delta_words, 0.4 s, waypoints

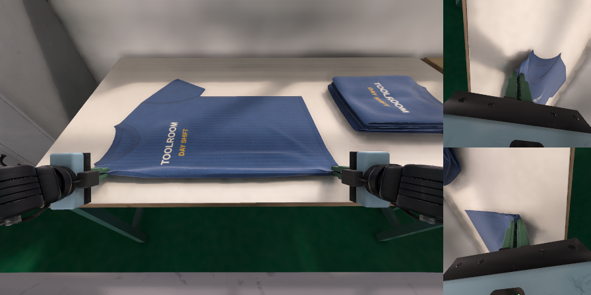R 311 403 233, 0 79 62, 0 62 -79, 4. L -316 402 228, -1 79 61, -2 -61 79, 4. Base. Head 0 52. Camera 1227, 0 79 62, 100 0 0

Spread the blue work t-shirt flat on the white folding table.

R right 0 tipaway 0 close 4 L right 0 tipaway 0 close 3 B500500500
